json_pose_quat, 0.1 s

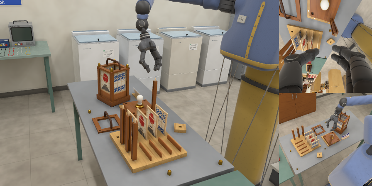R 632 -232 1145, -8 43 -90, -99 -14 2, 38, tips 0 -31 176, 15 29 178, -15 29 178. Base. Camera 1363 957 1620, -43 -80 -42, -89 46 4
{"arm": {"position": [0.632, -0.232, 1.145], "rotation": [0.139, -0.733, 0.642, 0.176], "gripper": 0.038, "thumb": [0.000, -0.031, 0.176], "index": [0.015, 0.029, 0.178], "middle": [-0.015, 0.029, 0.178]}, "base": [0.000, 0.000, 0.000]}

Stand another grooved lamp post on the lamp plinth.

{"arm": {"position": [0.684, -0.194, 1.137], "rotation": [0.144, -0.723, 0.651, 0.180]}, "base": [0.000, 0.000, -0.001]}
